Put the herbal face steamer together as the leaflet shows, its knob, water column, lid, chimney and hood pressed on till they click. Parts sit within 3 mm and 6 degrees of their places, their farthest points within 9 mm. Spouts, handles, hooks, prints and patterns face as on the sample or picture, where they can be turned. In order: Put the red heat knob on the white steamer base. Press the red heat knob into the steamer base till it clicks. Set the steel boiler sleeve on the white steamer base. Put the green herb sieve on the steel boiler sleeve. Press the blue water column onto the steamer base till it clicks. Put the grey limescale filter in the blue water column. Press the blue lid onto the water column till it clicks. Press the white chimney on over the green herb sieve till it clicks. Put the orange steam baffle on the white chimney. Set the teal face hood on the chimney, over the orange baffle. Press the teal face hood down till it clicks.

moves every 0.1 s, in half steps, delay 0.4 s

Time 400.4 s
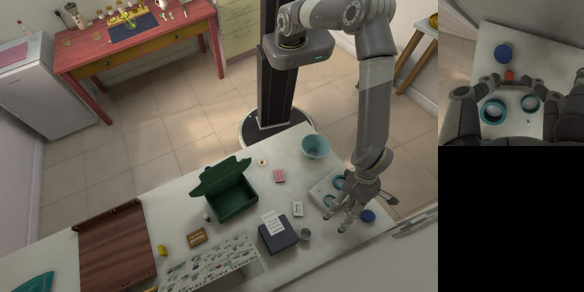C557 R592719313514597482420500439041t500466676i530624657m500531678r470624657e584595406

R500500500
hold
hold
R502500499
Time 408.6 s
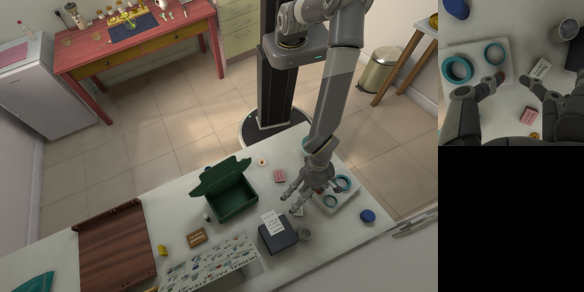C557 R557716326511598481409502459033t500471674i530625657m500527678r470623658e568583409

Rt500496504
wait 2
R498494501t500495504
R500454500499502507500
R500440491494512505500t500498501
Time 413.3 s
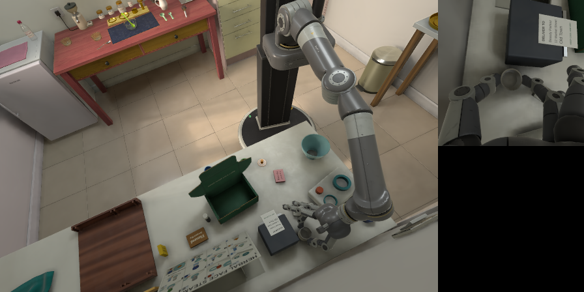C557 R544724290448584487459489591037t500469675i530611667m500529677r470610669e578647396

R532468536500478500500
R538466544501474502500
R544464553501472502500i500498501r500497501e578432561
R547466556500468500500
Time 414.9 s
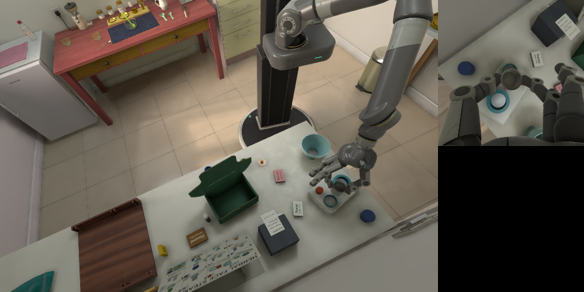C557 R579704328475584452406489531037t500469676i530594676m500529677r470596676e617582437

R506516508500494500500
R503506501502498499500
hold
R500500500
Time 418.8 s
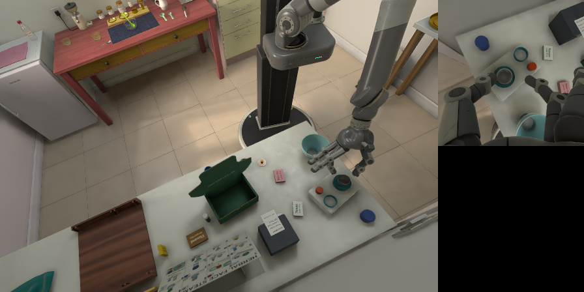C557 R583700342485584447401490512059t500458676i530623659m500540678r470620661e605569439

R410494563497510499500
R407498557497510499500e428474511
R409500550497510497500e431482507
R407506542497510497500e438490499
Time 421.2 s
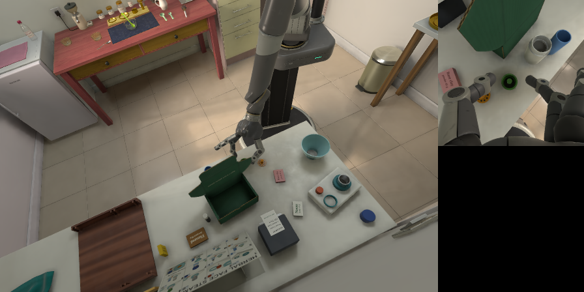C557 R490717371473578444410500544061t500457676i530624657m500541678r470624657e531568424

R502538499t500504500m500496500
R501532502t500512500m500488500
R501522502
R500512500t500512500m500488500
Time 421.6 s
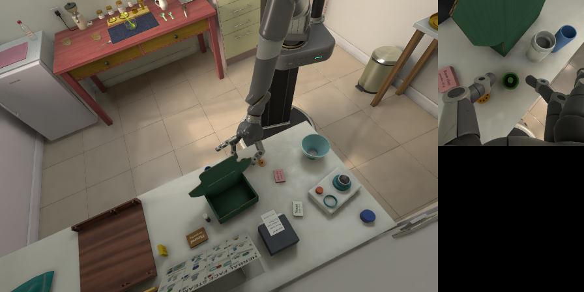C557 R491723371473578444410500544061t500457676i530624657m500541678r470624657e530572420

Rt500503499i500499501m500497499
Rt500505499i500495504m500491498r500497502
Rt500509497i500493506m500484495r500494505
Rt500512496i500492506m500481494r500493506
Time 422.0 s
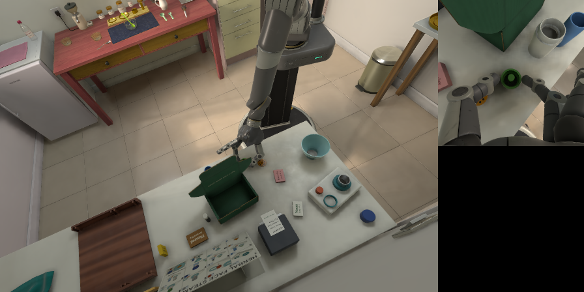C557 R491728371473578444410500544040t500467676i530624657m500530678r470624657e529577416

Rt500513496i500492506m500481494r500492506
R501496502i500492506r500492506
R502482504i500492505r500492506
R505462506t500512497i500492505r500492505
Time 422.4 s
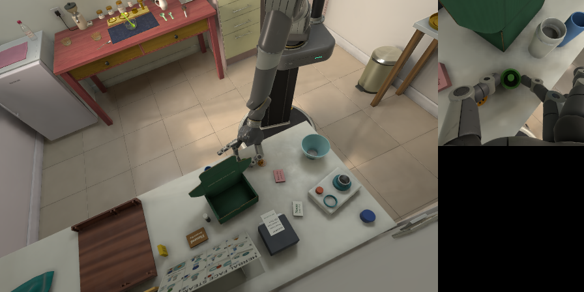C557 R491728371473578444410500544038t500468676i530620661m500529678r470621660e529577416

R516440517500498500500i500492505r500492505e530444541
R533424525i500492505r500492505e541430556
R552420518500494500500i500492505r500492505
R564422506500490500500i500491504r500493504
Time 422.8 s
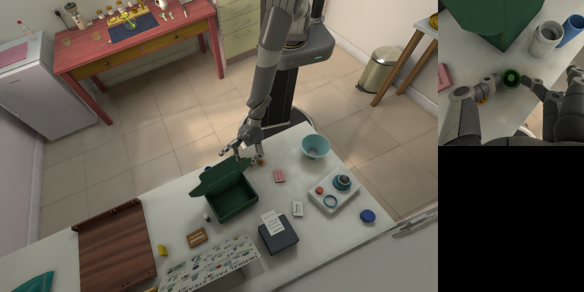C557 R491725372472578444410500544037t500468675i530610668m500529677r470612667e529576417

R575432492500488500500
R585440484500488500500
R590448475502486499500i500498501r500498501
R592456470502484499500
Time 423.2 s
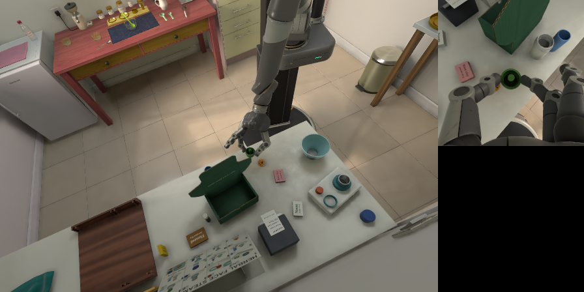C557 R502707376475578443408500540037t500468675i530600674m500529677r470601674e539558433

R593460467500484500500
R593464467500484500500
R595468468500484500500
R597472467500482500500
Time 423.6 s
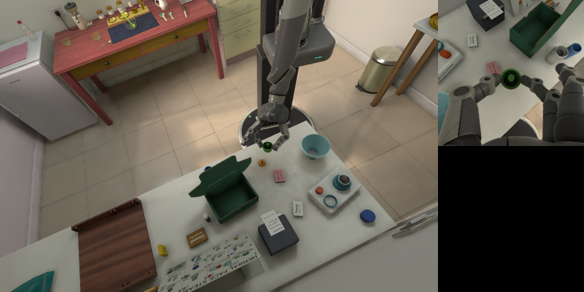C557 R519696372480578441405500532037t500468675i530595676m500529677r470599675e548551443

R597478467500482500500
R598482464499484498500
R598488464499484498500
R599494466500482500500e543508494
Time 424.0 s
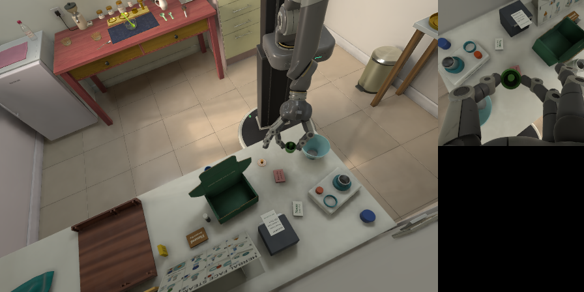C557 R540688364487578439402499520037t500468675i530595676m500529677r470598675e557547450

R597504463500482500500
R595516457500484500500
R580538453499486498500
R568556452499488498500
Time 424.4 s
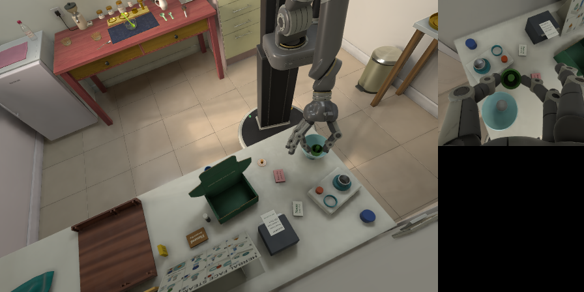C557 R565685356496578438400500506037t500468675i530595676m500529677r470598675e568547451

R545570453500492500500
R527574457
R511560471499498498500
R501540482
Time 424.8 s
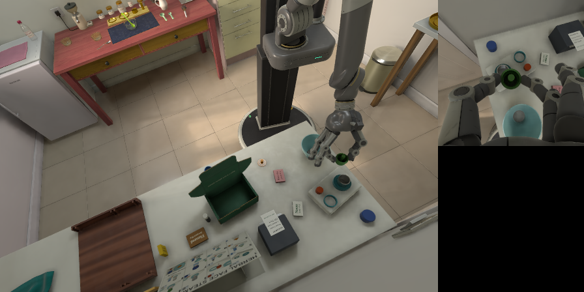C557 R583693346503579438400500495037t500468675i530595676m500529677r470598675e576554440

R497520493
R499506498
hold
hold
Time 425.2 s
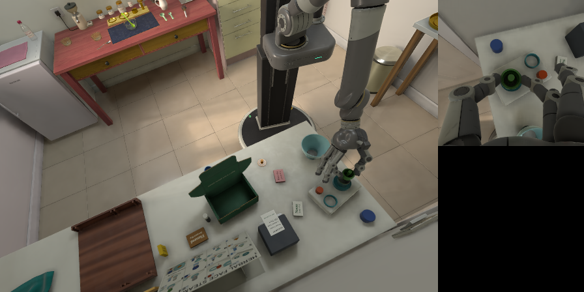C557 R587705339504579438400500493037t500468675i530595676m500529677r470598675e579563430

hold
hold
R497500499
R495500498
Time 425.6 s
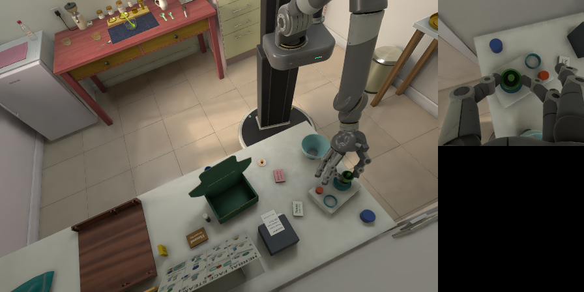C557 R587706339504578438400500493037t500468675i530595676m500529677r470598675e579565427

R497502497
R499506498
R500510500
R498510501
R498510501
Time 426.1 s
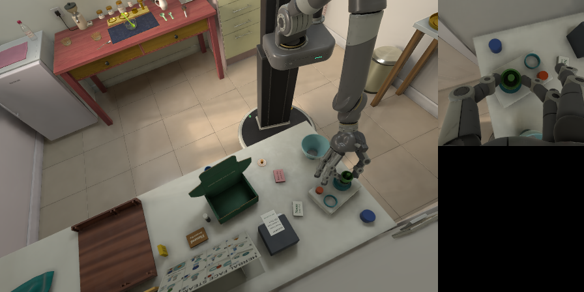C557 R586707338504578438400500493037t500468675i530595676m500529677r470598675e578565427

R500512500
R500512500
R500510500
R500510500
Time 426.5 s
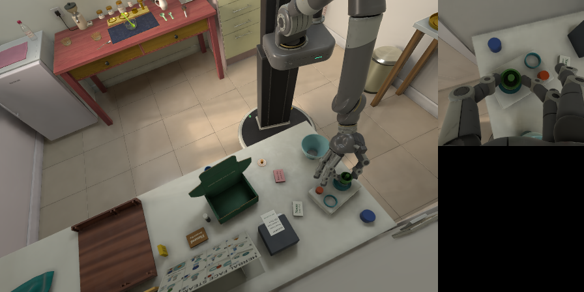C557 R586708338504578438400500493037t500468675i530595676m500529677r470598675e578566426

R500510500
R500510500
R500510500
R500508500
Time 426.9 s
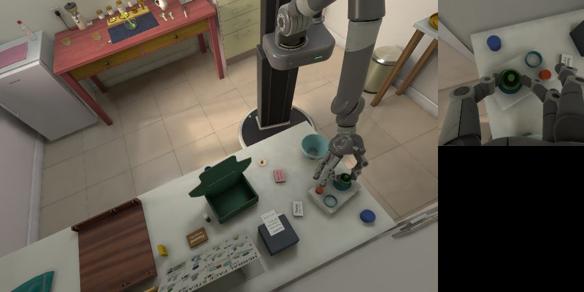C557 R586711338504578438400500493037t500468675i530595676m500529677r470598675e579568424

hold
hold
R500502500t500506499m500490498
R500498500t500501500m500499500
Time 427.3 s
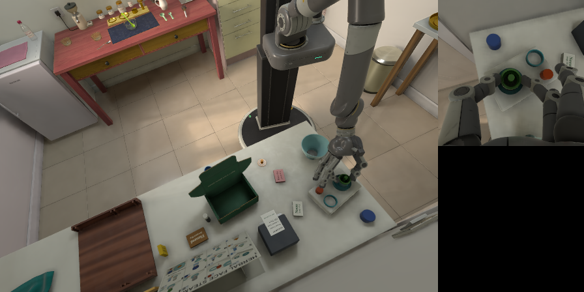C557 R586713338504578438400500493037t500469675i530595676m500528677r470598675e579569422

Rt500498500m500501500
Rt500497500m500503500
Rt500496500m500503500
hold
Ri500507497m500503500r500506497
R500492500i500518490r500515491
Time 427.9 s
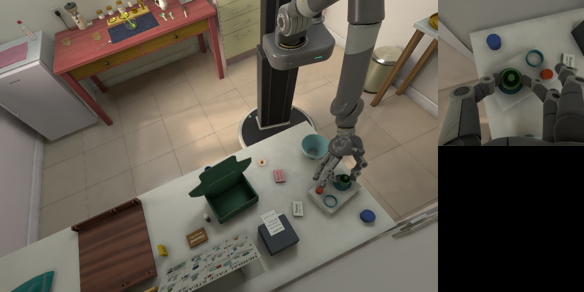C557 R586713338504578438400500493039t500468676i530595676m500530678r470598675e579569423

R500474500t500499500i500520489r500516490
R496452502t500497500i500519488m500503500r500514490
R486428502500498500500i500514490m500503500r500513490
R471416504500496500500t500497500i500509492r500511491
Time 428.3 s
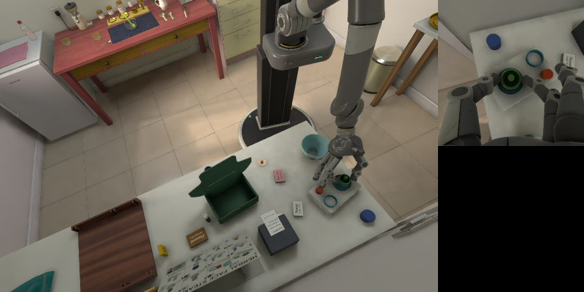C557 R586713338504578438400500493046t500464676i530596676m500533678r470599675e579569423

R453422508500492500500
R443432510500490500500i500503497r500504496e430458545
R444448508500492500500i500505496r500502498
R453464508500492500500i500505496
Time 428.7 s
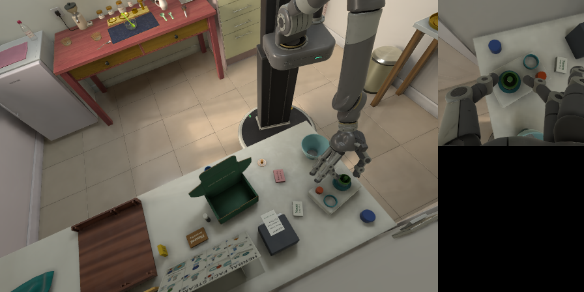C557 R584700338505578438400500492051t500462676i530620661m500536678r470618662e573559432

R459472506500492500500i500505496
R458472504500494500500r500501500
R460474505499494498500
R463478506499494498500
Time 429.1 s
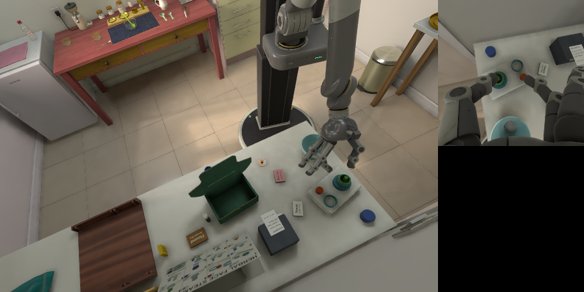C557 R573687340509578438401500486053t500461676i530622660m500537678r470624657e559552440

R463480506502494499500
R468482506502494499500
R468480506500494500500
R467480504500494500500
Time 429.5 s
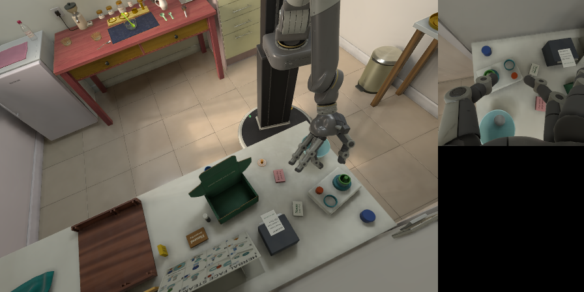C557 R564681342512577438402500481053t500461676i530625657m500537678r470625656e546549446

R465480505499494498500
R465482505499494498500
R463482506499494498500
R465480505500494500500
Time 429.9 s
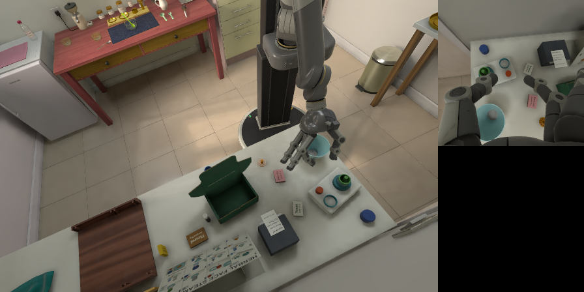C557 R557677343514578439403499477053t500461676i530625657m500537678r470625657e537549449

R463480506500494500500
R454478505499492498500
R444474508499492498500e428524544
R436472509500490500500e437522546
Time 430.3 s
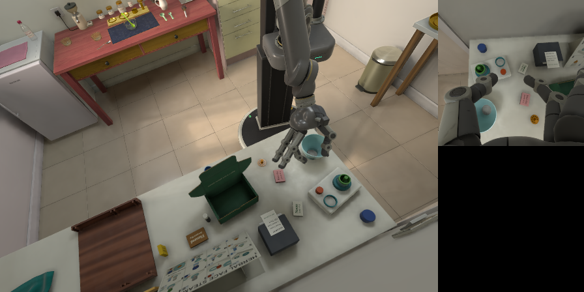C557 R550673344517578439404500473053t500461676i530625657m500537678r470625657e523550455

R428470511500488500500e428530550
R411466512499486498500e415544560
R397466516499484498500
R396470516499482498500
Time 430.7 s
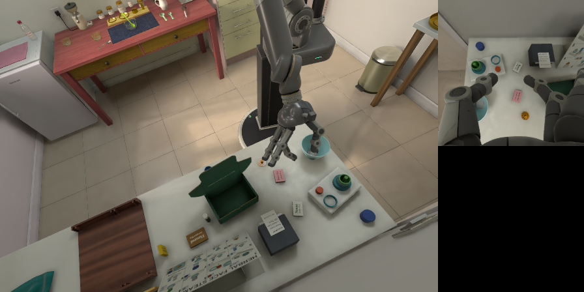C557 R538666346521577440406499467053t500461676i530625657m500537678r470625657e506555466

R397476516499482498500
R395482515499482498500
R393488515500484500500
R395494515500484500500e452560515
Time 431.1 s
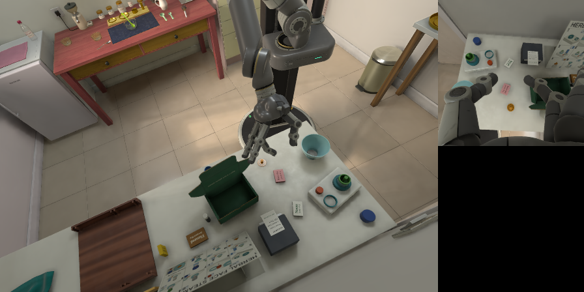C557 R521660348526577442409499458053t500461676i530625657m500537678r470625657e493562476

R397500514500482500500e455562507
R393504515500482500500e462558498
R393508515500484500500
R397512514500484500500
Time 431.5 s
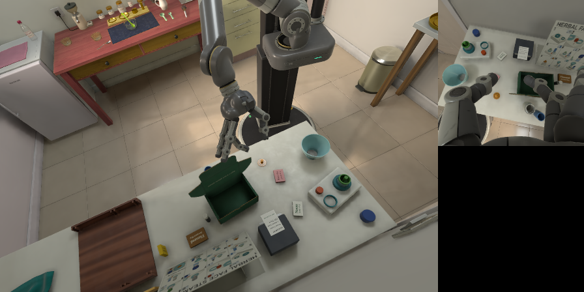C557 R495655353535576446416500445053t500461676i530625657m500537678r470625657e476579486

R401524514500484500500
R405540512500484500500
R420562512500486500500
R438580508500490500500e478570470
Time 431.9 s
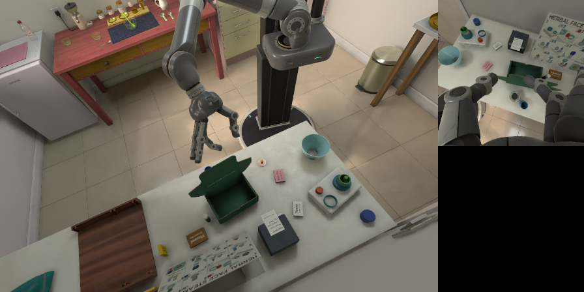C557 R471656356543576451425500434053t500461676i530625657m500537678r470625657e469591483

R459594506
R477602504501498502500
R494606501
R499606498
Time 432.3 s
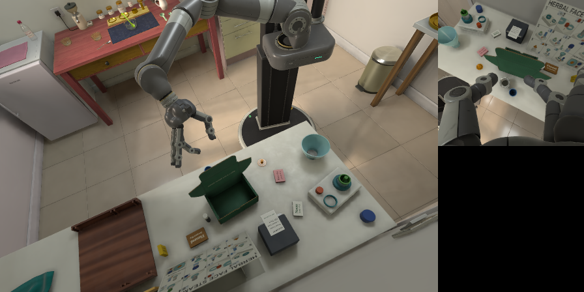C557 R452667359549575456433500426053t500461676i530625657m500537678r470625657e464605476

R500604500e489560496
R500596500
R500576500498500501500
R500552500
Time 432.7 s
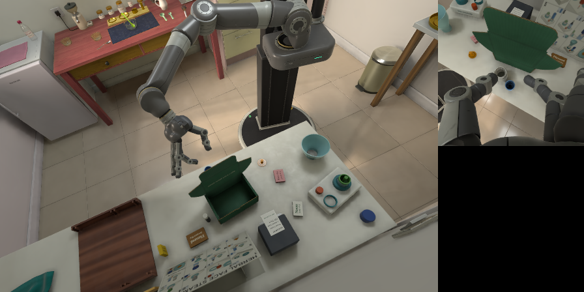C557 R447687360550575457434500425053t500461676i530625657m500537678r470625657e461614473

R501528502
hold
R500500500
hold
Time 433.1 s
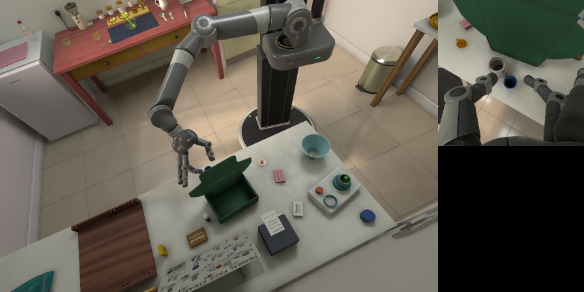C557 R447709360550575457435500424053t500461676i530625657m500537678r470625657e460628471

hold
R502502499502496499500
R502506499502490499500
R501520497500488500500
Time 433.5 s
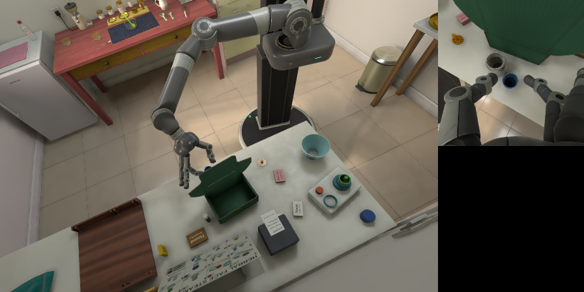C557 R447711360549575457434499425053t500461676i530625657m500537678r470625657e460629471

R501534497500490500500t500501500m500498500
R502538499500494500500t500510500m500490500
R502530499t500511500m500488500
R501518502t500511500m500489500
R500506500t500504499i500499501m500494498r500499500
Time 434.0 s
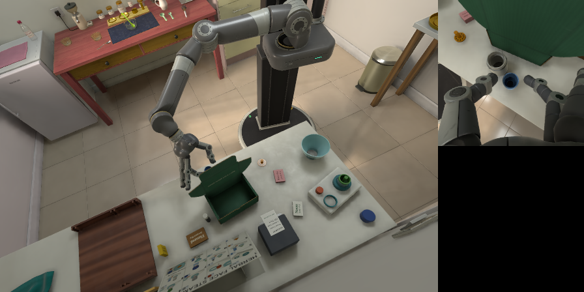C557 R448714360552575460440500420053t500461676i530625657m500537678r470625657e461632466

R500502500t500511497i500495505m500482494r500497503
Rt500519493i500493506m500469487r500493506
Rt500523492i500492506m500465485r500492506
Rt500524491i500490508m500464484r500491507
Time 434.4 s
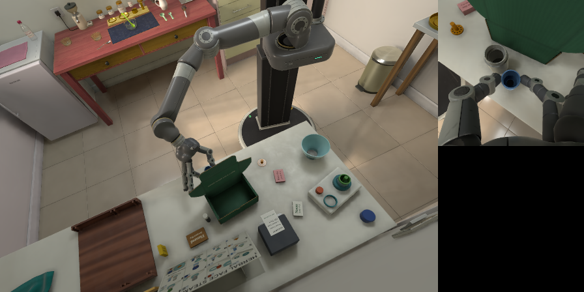C557 R448720359553575461441500419036t500469676i530625657m500528679r470625657e461635465

Ri500493505m500465485r500492506
R500486500t500523492i500496503r500496503
R500466500
R500438500i500497502m500466485e499466512
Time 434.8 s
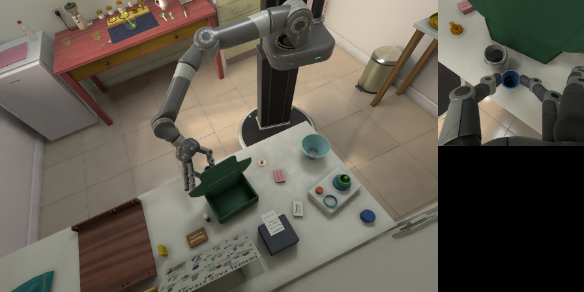C557 R448720359553575461441500419032t500470675i530615665m500526677r470615665e461635465

R500416500t500522492i500498501r500499500e499456513
R500402500e502444510
R502396499e505440506
R502396499i500497502r500496502e507444506
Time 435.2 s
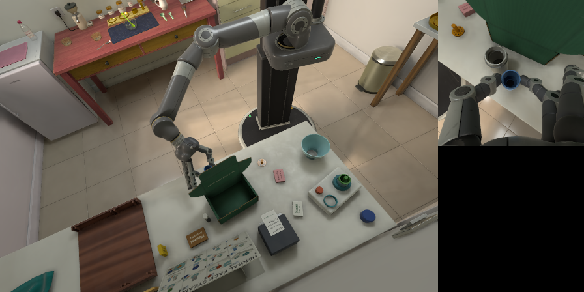C557 R448715359553575461441500419032t500471675i530610669m500526677r470608670e461631466

R500396500i500496502r500494503e509448505
R500396500e512450501
R500394500r500494503e514450496
R504394498i500496502r500494503e515450495
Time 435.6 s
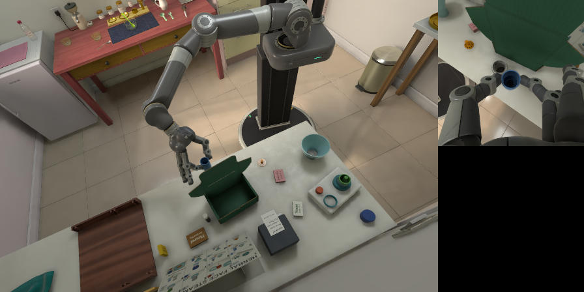C557 R448693359553576461441500419032t500471675i530607670m500526677r470607671e462618469

R509396496502502499500e517452499
R526404490502506499500i500495502r500496502
R544412487500508500500
R568430480500514500500i500497501r500498501
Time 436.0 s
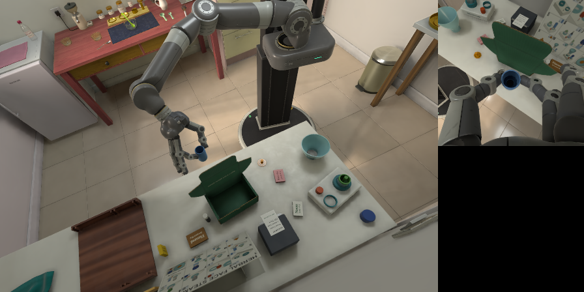C557 R447673359553576461441500419032t500471675i530603673m500526677r470601674e464609469

R585454475499518498500i500496501
R595480472499520498500
R599498471500522500500e517460534
R602508469498522501500
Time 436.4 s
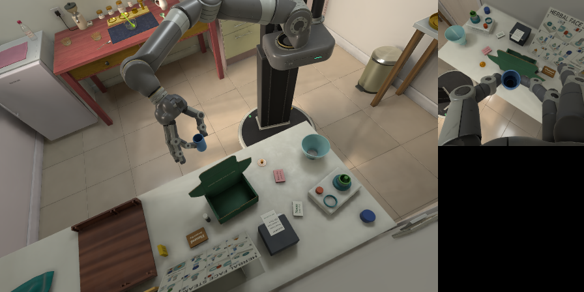C557 R455649357550576459436500423032t500471675i530598675m500526677r470596676e469593473

R601512470497522499500
R600518468499522498500
R598524469500522500500
R597530472498522501500
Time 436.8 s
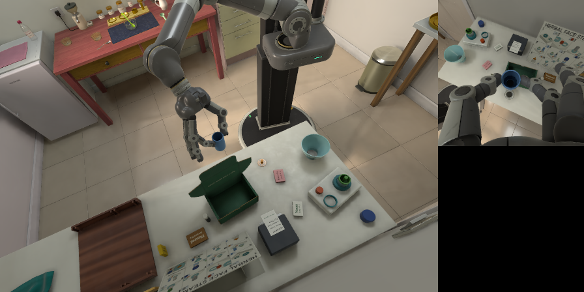C557 R473646351544576453426501432032t500471675i530594676m500526677r470595677e472586478

R597536472498522501500e540460473
R592542471500522500500
R592546470500520500500
R592550471498520501500
